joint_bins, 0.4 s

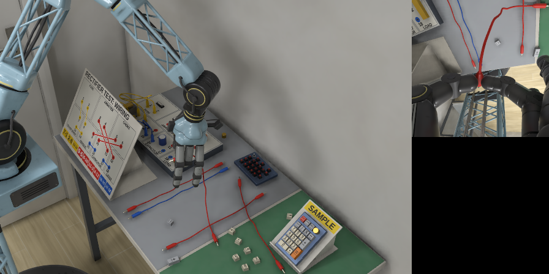R joints -6 35 -50 116 33 61 50, 497 -261 257, -15 20 -97, -42 -90 -12, 3, tips 0 -16 158, 30 94 177, 0 11 160, -30 94 176. Torso joints 579. Base. Camera -204 -1207 1358, 49 58 -65, 76 -64 1

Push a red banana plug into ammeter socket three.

133 117 128 125 117 124 102 0 128 128 128 128 128 128 128 128 128 128 128 128 128 128 128 128
